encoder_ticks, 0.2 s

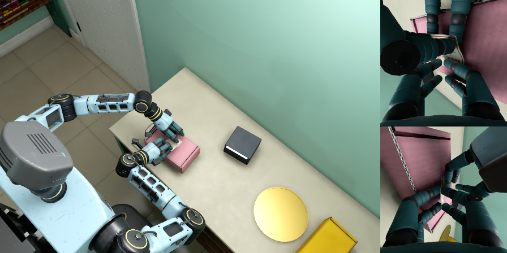R joints 40 16 -88 110 -18 -98 90, 446 5 98, 85 -7 -53, 52 -5 85, 0, tips 19 -11 128, 19 2 125, -19 3 126, -19 -10 128. L joints 43 31 -57 93 72 -59 -47, 507 6 92, 16 -64 -75, 7 77 -64, 1, tips 19 7 130, 19 -10 131, -19 -10 131, -19 10 131. Torso joints 731. Base. Camera 111 -406 1270, 35 30 -89, 66 -75 1
2507,2228,1046,3300,1848,936,3068,0,19,-11,128,19,2,125,-19,3,126,-19,-10,128,2540,2403,1399,3103,2870,1379,1510,1,19,7,130,19,-10,131,-19,-10,131,-19,10,131,731,0,0,2048

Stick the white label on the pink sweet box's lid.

2508,2228,1048,3305,1851,931,3064,0,19,-12,130,19,6,128,-19,4,128,-19,-10,129,2534,2400,1394,3095,2862,1387,1504,28,19,34,135,19,-10,131,-19,-10,131,-19,11,132,730,0,0,2048
